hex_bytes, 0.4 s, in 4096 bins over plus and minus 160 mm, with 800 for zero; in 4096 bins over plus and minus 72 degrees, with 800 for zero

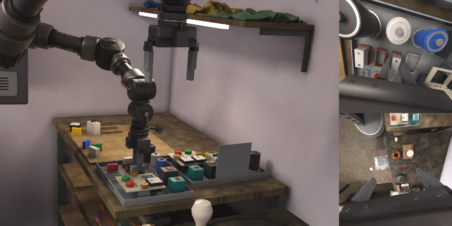R 13 179 1054, 0 100 0, 84 0 54, 110. L -77 589 1480, -1 100 0, 41 0 -91, 27. Camera 628, 2 25 97, 100 -7 0

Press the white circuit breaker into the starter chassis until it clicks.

8018028008008008000008037E378C7FF804800C1A
